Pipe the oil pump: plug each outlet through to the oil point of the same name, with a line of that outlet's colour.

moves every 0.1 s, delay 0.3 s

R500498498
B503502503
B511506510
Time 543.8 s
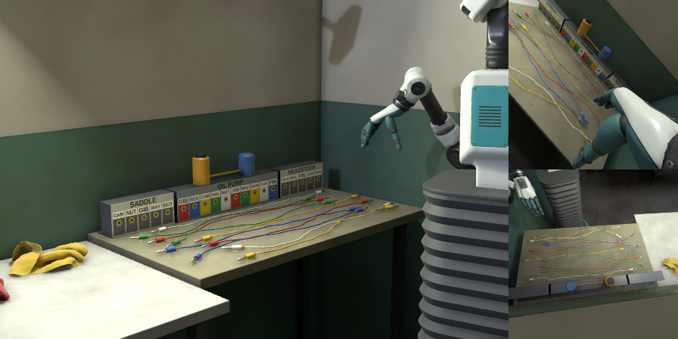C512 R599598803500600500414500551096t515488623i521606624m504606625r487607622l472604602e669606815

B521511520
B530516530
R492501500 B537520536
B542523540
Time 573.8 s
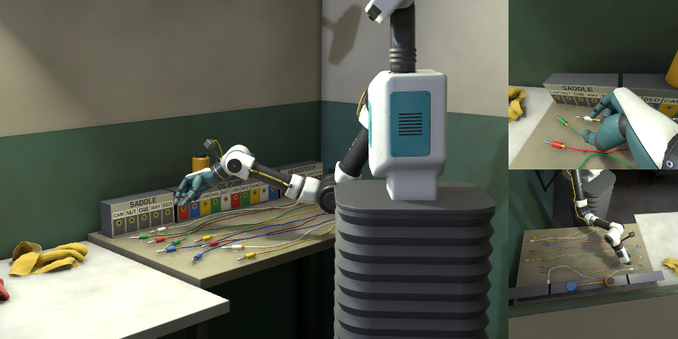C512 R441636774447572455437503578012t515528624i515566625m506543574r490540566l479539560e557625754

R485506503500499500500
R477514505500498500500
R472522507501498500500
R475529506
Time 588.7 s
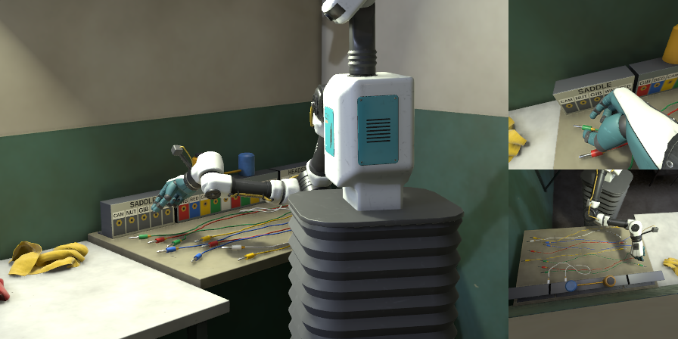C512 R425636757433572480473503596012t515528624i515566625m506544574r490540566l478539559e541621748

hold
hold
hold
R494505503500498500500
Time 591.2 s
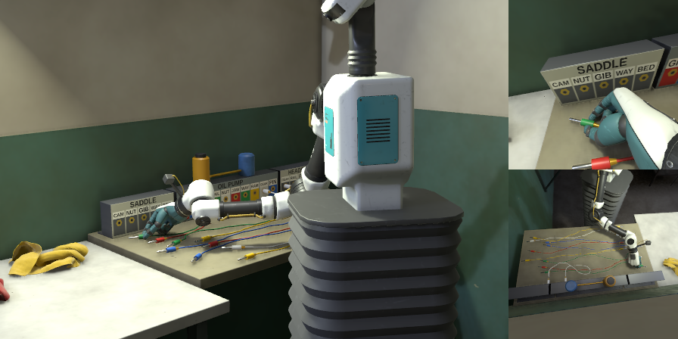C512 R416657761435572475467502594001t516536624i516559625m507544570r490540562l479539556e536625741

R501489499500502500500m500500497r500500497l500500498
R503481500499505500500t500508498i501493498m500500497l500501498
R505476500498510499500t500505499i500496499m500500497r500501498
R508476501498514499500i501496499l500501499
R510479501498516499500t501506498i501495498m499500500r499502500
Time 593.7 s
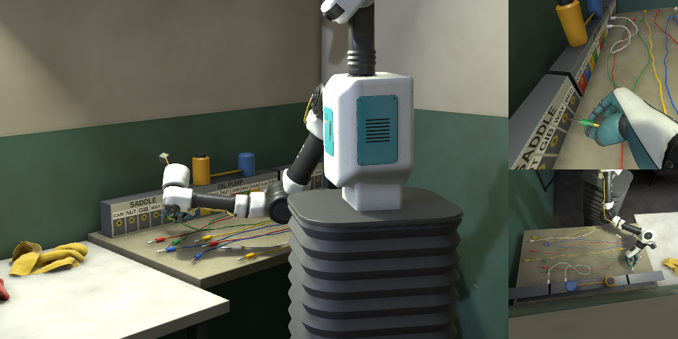C512 R431647776443571540572521566001t516536625i516560626m507544565r490542559l479541553e517624728

R499498499500501500500
R498498500
R497498501500501500500
R497498502
R498498503
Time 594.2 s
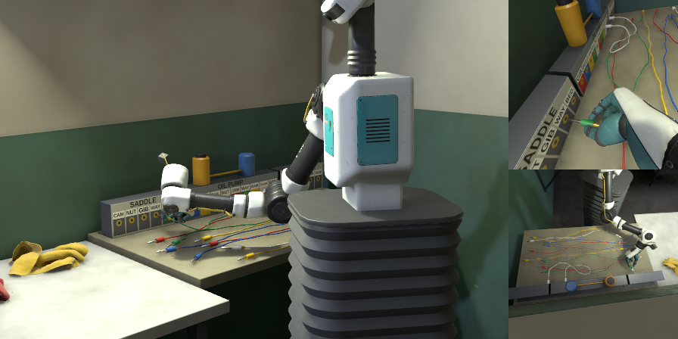C512 R431647776443571541573521566001t516536625i516560626m507544565r490542559l479541553e516624728

R499498503
R498498503
R498498502
R499498501
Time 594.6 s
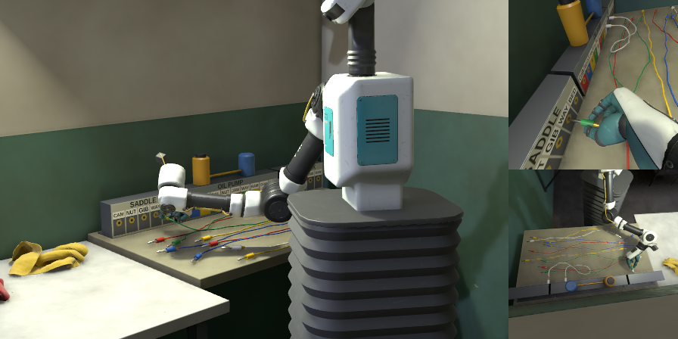C512 R429647778443571541573520565001t516536625i516560626m507544565r490542559l479541553e515623728

hold
hold
hold
R499498501t502510497i501490497m500500502r500500501l500500501
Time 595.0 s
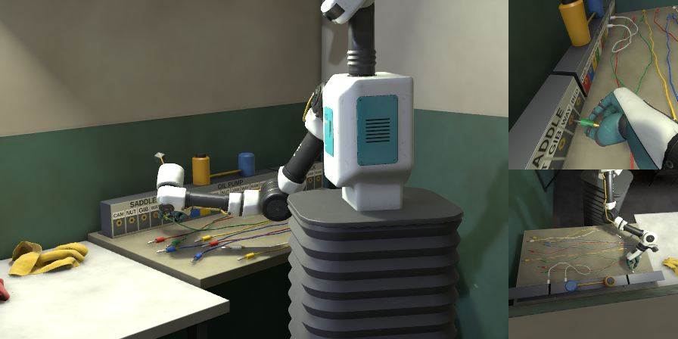C512 R428647779443571541573520565001t516536625i516560626m507544565r490542559l479541553e514623728

R498498502t502517494i502483494m500500501
R496498503t503521492i503480492m500500499r500501499l500500499
R495498504m500500497r500501498l500501498
R495498504t503521492i504479492r500501497
R497498503t502516494i503484494
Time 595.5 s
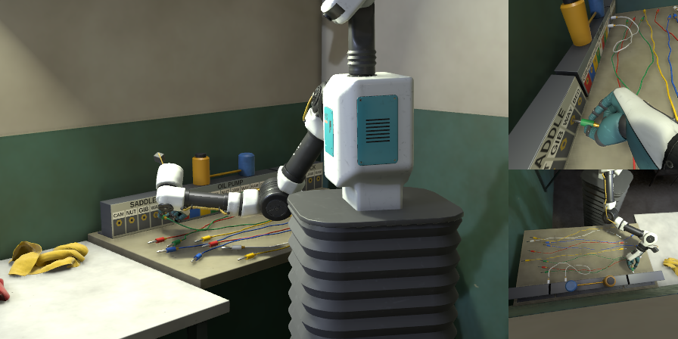C512 R427647780443571541573521565000t516536624i516559625m507544567r490542559l478541554e513622728

Rt501505498i501495498m500500501r500500501l500499501
R502498499t500499500i499501500m500500502l500499501
R508499493501499501500t500497500i499503500
R514500488t500497500
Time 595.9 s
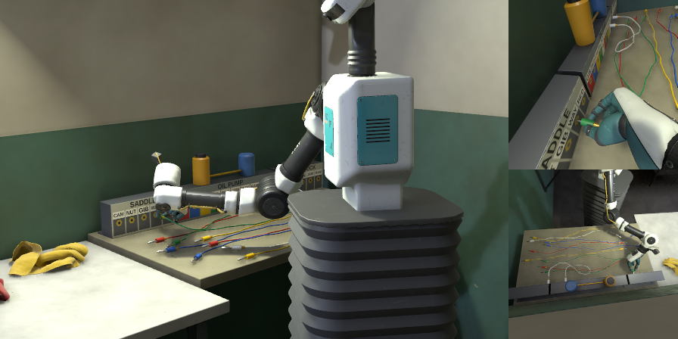C512 R426647781443571541573520565000t516537624i517560626m507544564r490543557l478542552e511621729

R513500489500499501500
R507498494t498503500i500495500m499500509r500498508l501499507
R502499498i500495500
R499499500t499504500i500495500
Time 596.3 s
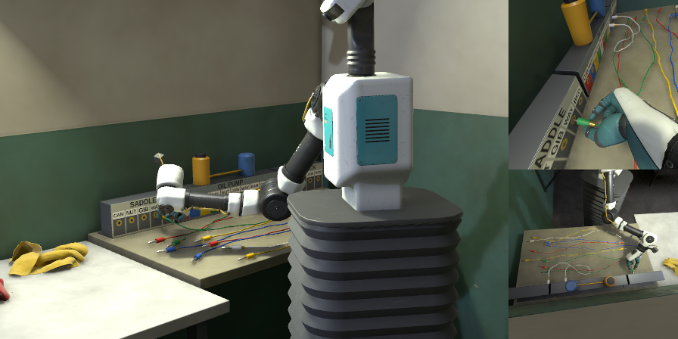C512 R429648778442571541572521566004t516534624i516562625m507544566r490543558l478541553e516624728

Rt500505499i500496499m500500502r500500502
R499498500t501511497i502490497m500500498r500500498l501500498
R500498501t502516494i503485494m500500497r500500497
R500497501t501499500i500500501m500500501r500499500l500499500
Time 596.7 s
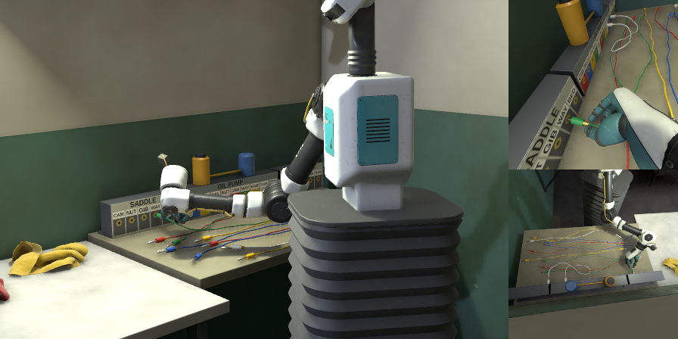C512 R430648778442570541572521566000t515536624i516558626m506544574r490541566l478539559e516624728

R498498502t501498501m500500502r500500502
R495498503t500497501m500500502r500500502l500500502
R494498504t501498501
R494498504i500499499
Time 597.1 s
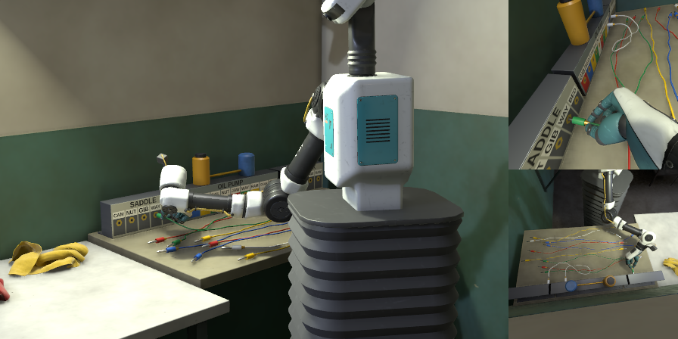C512 R429648778442570541572521566000t514538624i516557626m506544573r490540565l479539558e515624728

R494498504
R494498505t501500500
R494498505
R494498505t501501499i500498499
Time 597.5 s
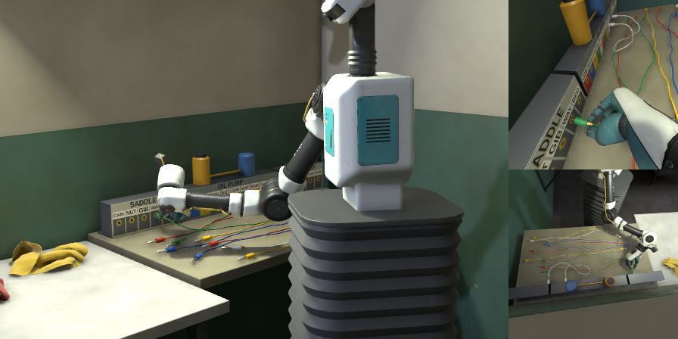C512 R428648779442571541572521566000t515536625i516557626m506544574r490540566l479539560e513622728

R494498505
R493498506
hold
Rt501508498i501492498m500500498r500500499l500500499
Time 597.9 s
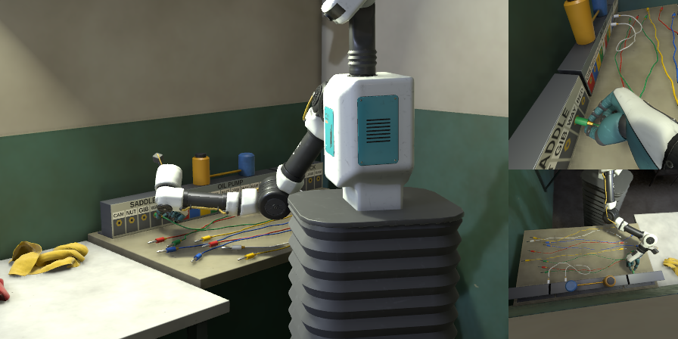C512 R426648781442571541572521566000t515536625i516558626m506544575r490540566l479539560e512622729

Rm500500497r500500497l500500497
Rt502510497i502490497
Rt503510497i502489496m500500497r500500497
R499498502i502488496m500500497r500500497l501501498
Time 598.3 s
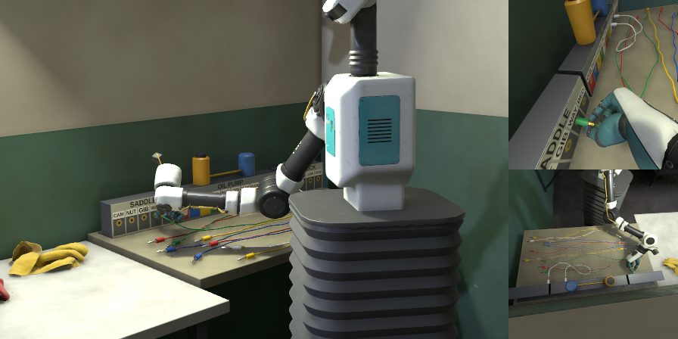C512 R426648781443571541572521566000t514536624i516559625m506544574r490540566l479539560e511621729

R503498499m500500497l501501498
R503498498t501508498i501492498m500500497r500501498l501501498
R502497498t500506498i501497499l500500499
Rt500502499i500499499m500500501r500500501l500500501
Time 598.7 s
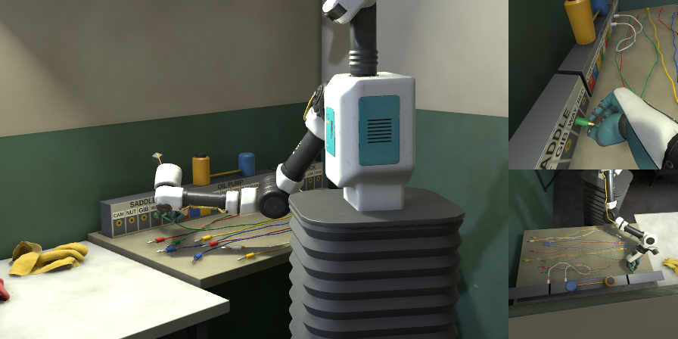C512 R426648781442571541572521566000t515537624i516556625m506544570r490540562l479540556e513622729

Rt500499500i500501500
R501498500t500497500i500503500
Rt500495500i500505500
Rt500492500i499508500m500500502r500500502l500500501
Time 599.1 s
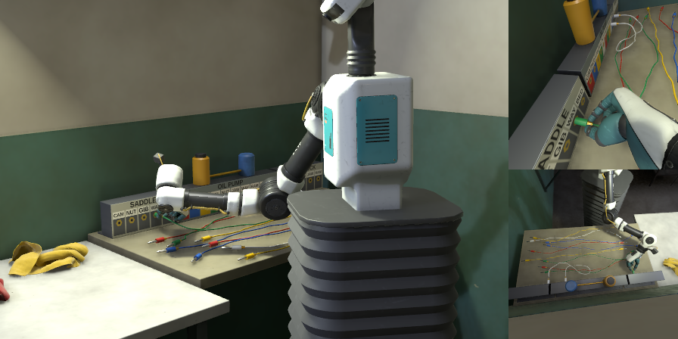C512 R427648781442570541572521566000t515536624i516557625m506544569r490541562l479540556e513622729

Rt500494500m500499503l500500502
R501498499m500499503r500500502
R503495497501498500500m500500502r500500502
R507489493501495499500m500500501r500500502l500500501
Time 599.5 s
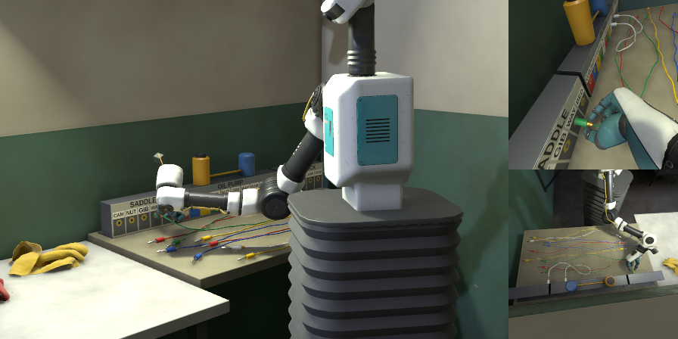C512 R427648781442570541572521566010t515529624i515564625m506544572r490540563l479540557e513622729

R509485490501491499500m500500501
R509483488501486499500l500499501
R509484489502482499500
R507485490502481499500
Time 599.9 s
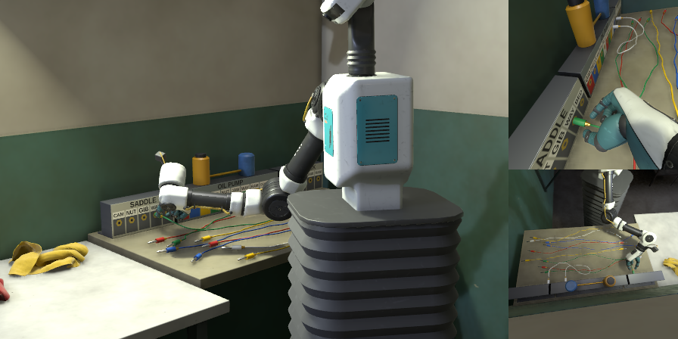C512 R428645779440571537567520571012t515528624i515566625m506544574r490540565l478540558e517623731

R505488491502481499500
R504490491502481499500
R503491491502480499500
R502492492502480500500
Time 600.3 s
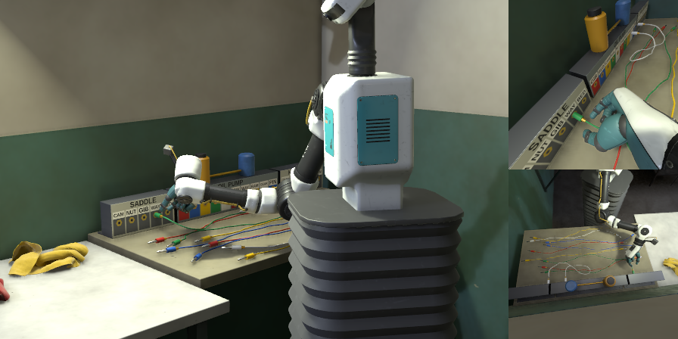C512 R431639774433571522546517587012t515528624i515566625m506544574r490540566l478539559e528625737

R502493492502481500500
R502495492502481500500
R502496492502481500500
R502496492502481500500
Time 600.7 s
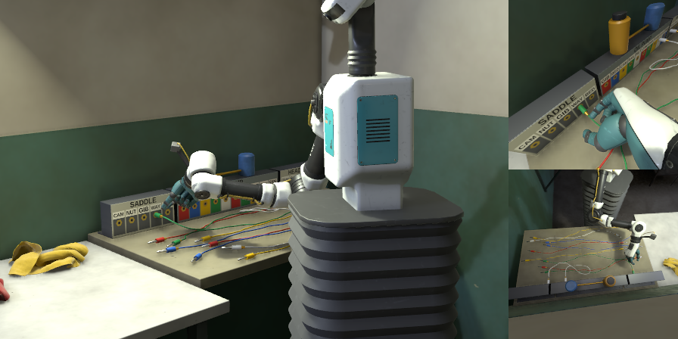C512 R432637770430571504519513597012t515528624i515566625m506544574r490540566l478539559e538621747

R502497492502481500500
R501499491502481500500
R502500491502481500500
R502501490502481501500
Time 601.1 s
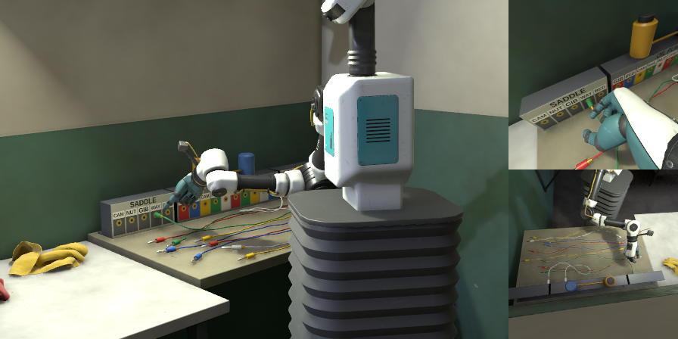C512 R433636766431572487491510599012t515528624i515566625m506544574r490540566l478539559e546612760

R503503489502481501500
R503505488502481501500
R504507486502481501500
R506510484502481501500
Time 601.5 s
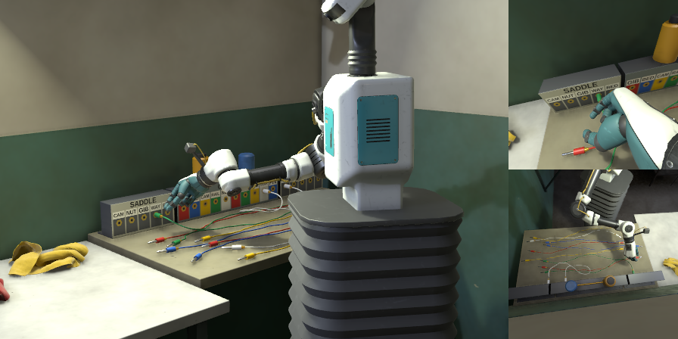C512 R434637762437572470464507593012t515528624i515566625m506544574r490540566l478539559e552598772

R508513483502482501500
R509514484502486501500
R508511487501491501500
R504505493500496501500
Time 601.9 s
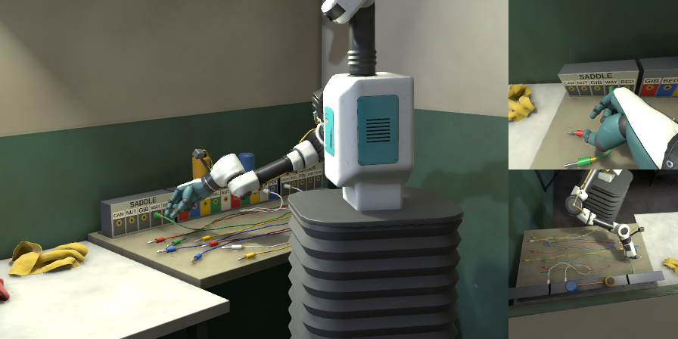C512 R437642755446572456440504580012t515528624i515566625m506544574r490540566l478539559e554591776

hold
hold
hold
hold
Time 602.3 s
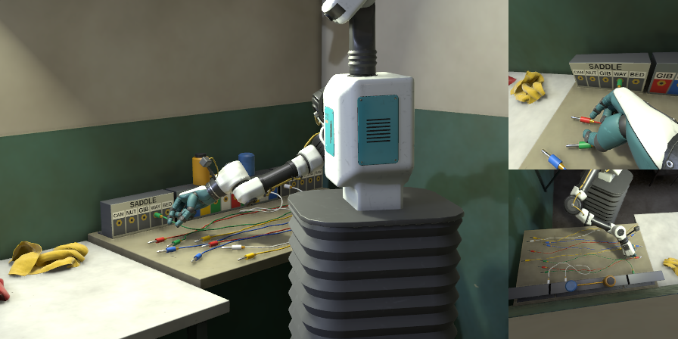C512 R439645752449572452433502574012t515528624i515566625m506544574r490540566l478539559e556593774

hold
R499499499
hold
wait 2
R494502500
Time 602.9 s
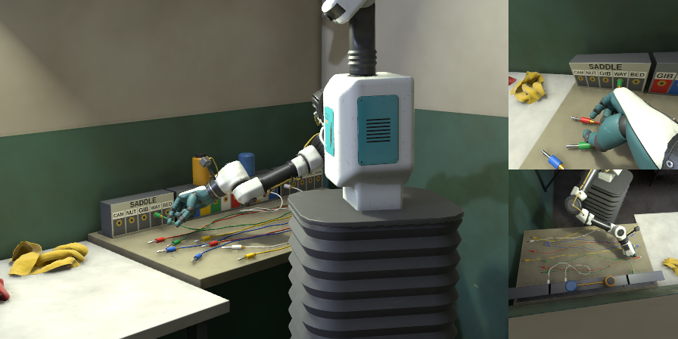C512 R439645752449572452433503574012t515528624i515566625m506544574r490540566l478539559e556594774

R487506501
R480514501
R478521500
R484523499
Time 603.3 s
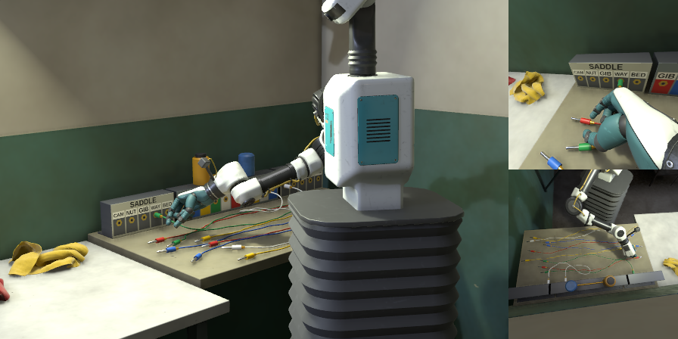C512 R436647752449572452433503574012t515528624i515566625m506544574r490540566l478539559e556600770

R492519499501501499500
R498513500
R500507500t500505500i500496500
R501503499
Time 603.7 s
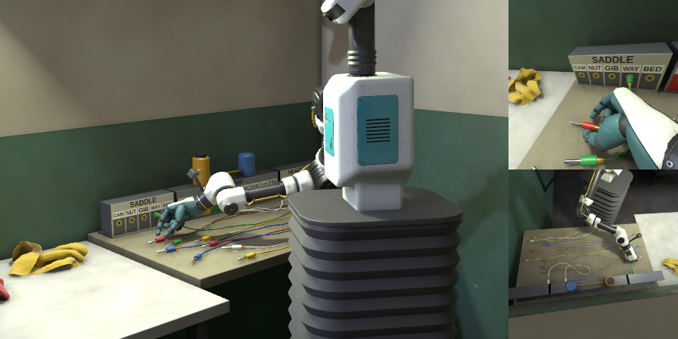C512 R429656753450572452433503575012t515528624i515566625m506544574r490540566l478539559e551614758

R501504499500500500500
Rt500504500i500495500
R501503500t499504500i500495500
R501502500t499504500i500495500
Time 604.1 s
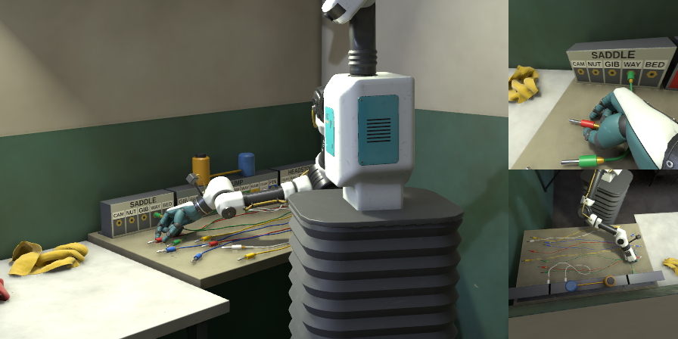C512 R429657753449572453433502575006t516532624i516564625m506544574r490540566l478539559e551616756

Rt499504500i500494500
R501501499t499501499i500497499
Rt500506498i501492498m500500499
Rt501511497i502487496m500500497r500500497l501500498
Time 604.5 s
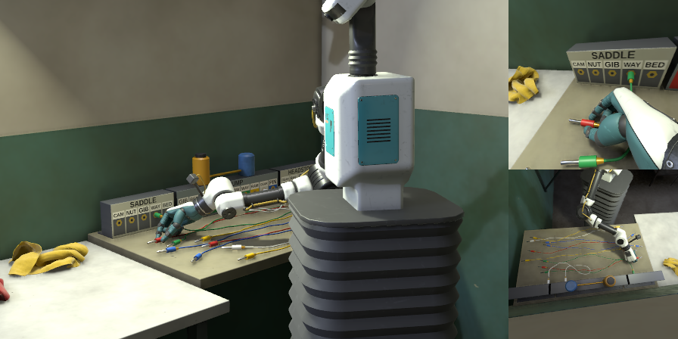C512 R429657753449572453433502575002t516535625i516561626m506544574r490540566l478539559e551616756

Rt501514496i502485495
Rm500500497l501501497
Rm500500497r500500497
R501500499m500500497l501500498
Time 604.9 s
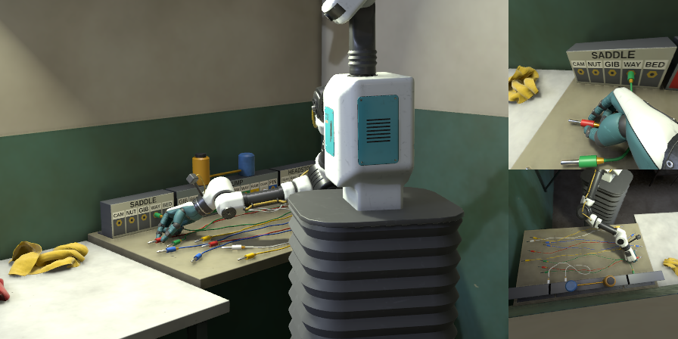C512 R429657753449572453433502575001t516535624i516559626m506544572r490540564l479539558e551616756

R501496499500501499500m500500497r500500497l500500498
R501490499500503499500
R500484500499506500500t501512496i502489496m500500497r500500497l500500498
R501481500499509499500t500508498i501492498m500500497l500501498
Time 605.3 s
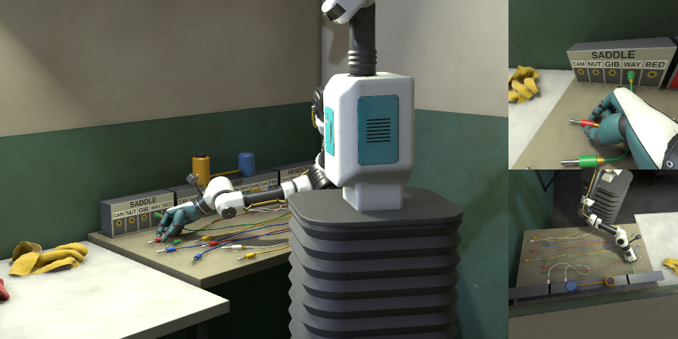C512 R429657753449572453434503575001t515535625i516559626m506544569r491540561l479540555e551616756

R501480500499513499500t500507498i501493498r499501498
R501480501499517499500m500500499r499502500
R500483502498518499500m500500501l500500501
R500487502498518499500
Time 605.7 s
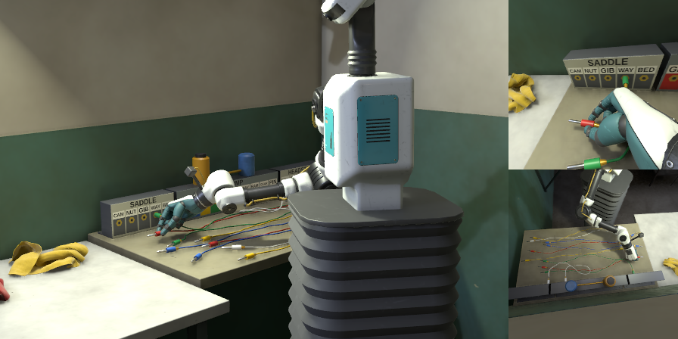C512 R429650753444572459444504583001t515535625i516559626m507544565r490540558l479541553e551615757

R500490502498518499500
R500493502498518499500
R499494503499518499500
R499496503499518499500
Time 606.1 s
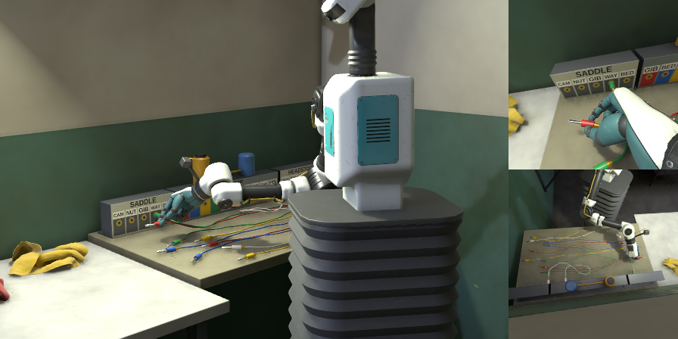C512 R429645755436572473469508595001t515535625i516559626m507544566r490542559l478541554e548620751

R499497504498518500500
R499498504498518500500t501507498
R498498504498518500500
R498499503498518500500
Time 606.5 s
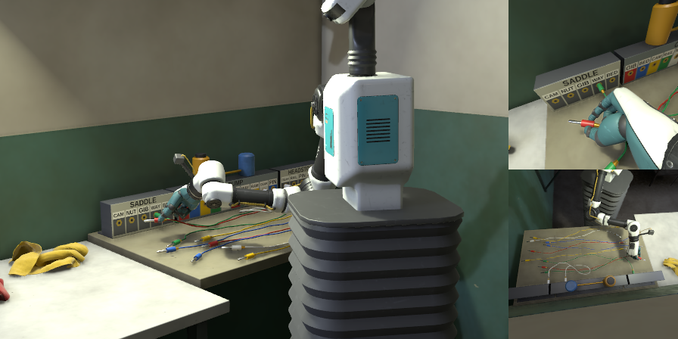C512 R429643758431572489495511599001t515535625i516559626m507544566r490542559l478541554e541626741

R498500504498518500500
R498500504498518500500
R497501504498518500500
R497502505498518501500
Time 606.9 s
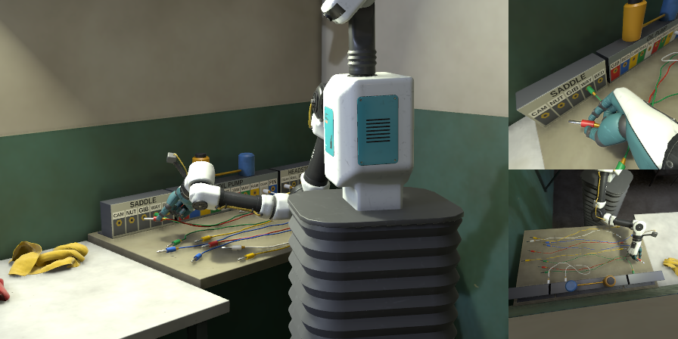C512 R428643760430572503518513597001t515535625i516559626m507544566r490542559l478541554e535628734

R497502506499518501500
R496502505499518501500
R495503506498518501500
R494503506498517501500
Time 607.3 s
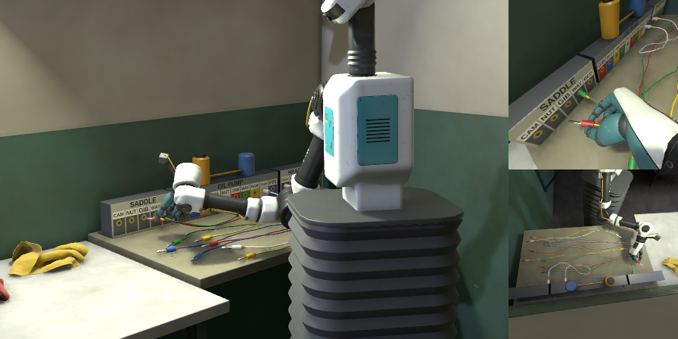C512 R426645764433571521546517587001t515535625i516559626m507544566r490542559l478541554e523628725

R495502506499515501500
R496502505499512501500
R496501504499508501500
R497500502500506500500
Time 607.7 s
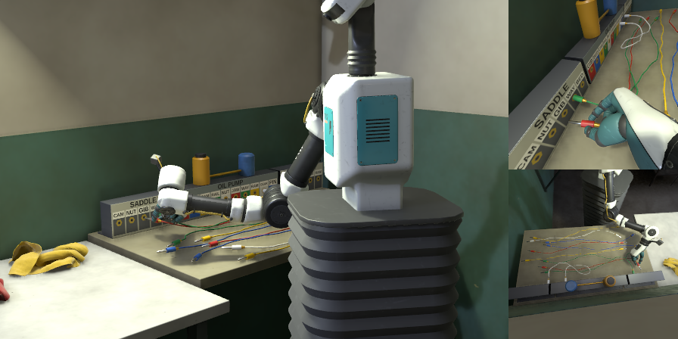C512 R424646767438571534564519574001t515535625i516559626m507544566r490542559l478541554e516626721

R500499500500503500500
R501498499
hold
hold
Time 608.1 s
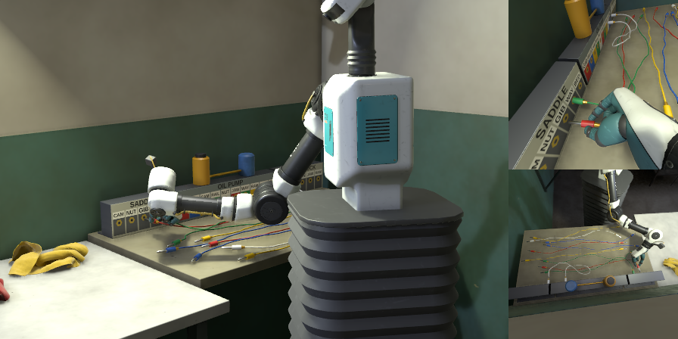C512 R423647769443571541572520566001t514535625i516559626m507544566r490542559l478541554e509623719

hold
hold
R502498500
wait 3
R499497499501506501500
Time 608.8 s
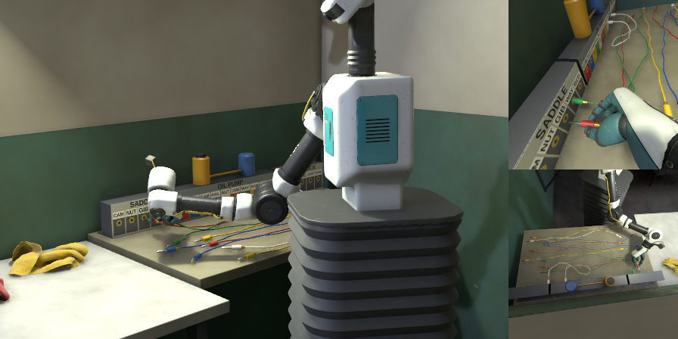C512 R423647769442571541572520566001t514535625i516559626m507544566r490542559l478541554e509623720

R497496499501511501500
R496497500501509501500
R497498502t503507498i501493498m500500501r500500501
R498498503
